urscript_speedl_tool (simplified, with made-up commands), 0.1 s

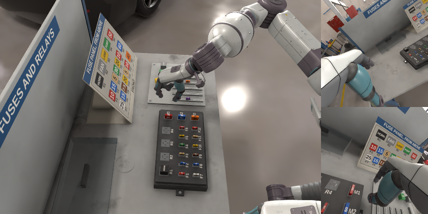R 42 799 711, -5 100 0, -96 -5 29, 23, tips 22 28 153, 22 89 155, 8 54 93. L 244 616 155, 0 100 0, 100 0 -4, 119, tips 22 14 152, 30 -130 154, 6 -130 154. Camera 905, 1 77 63, 100 -1 0

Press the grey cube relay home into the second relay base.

right: speedl(in_tool([-0.205, 0.104, 0.003, -0.03, -0.07, 1.23]), a=5)
right: rq_move(206)
right: set_thumb([0.000, 0.000, 0.000])
right: set_index([0.000, 0.000, 0.000])
right: set_middle([0.000, 0.000, 0.000])
left: speedl(in_tool([0.000, 0.000, 0.000, 0.00, 0.00, 0.00]), a=5)
left: rq_move(0)
left: set_thumb([0.000, 0.000, 0.000])
left: set_index([0.000, 0.000, 0.000])
left: set_middle([0.000, 0.000, 0.000])
